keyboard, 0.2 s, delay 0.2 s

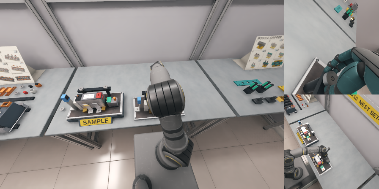R 189 519 447, -1 100 2, 100 1 -2, 20, tips 2 22 103, 21 52 105, 3 57 105. Base. Head -6 53. Camera 632, 0 80 60, 100 0 0

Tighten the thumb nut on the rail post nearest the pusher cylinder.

> x20 thumb -1 -1 1
